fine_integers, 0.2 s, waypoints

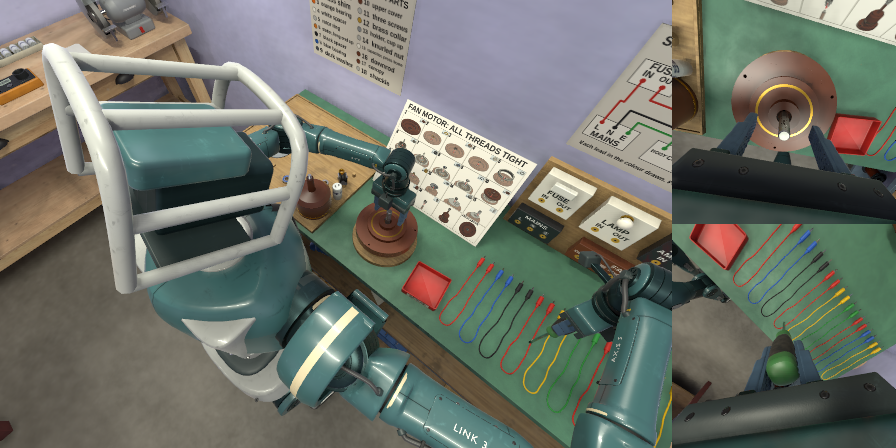R 401 -508 272, 0 0 -100, 89 -46 0, 29. L 452 -43 147, 0 0 -100, 1 -100 0, 72. Base. Camera -10 -288 928, 36 37 -85, 67 -74 -3
40092,-50811,27183,-26782,-16373,29,2884,45227,-4288,14668,-31411,-217,72,7243,0,0,0

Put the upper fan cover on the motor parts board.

40087,-50803,27218,-26782,-16374,28,37,45225,-4288,11568,-31417,-218,46,7243,1,0,1
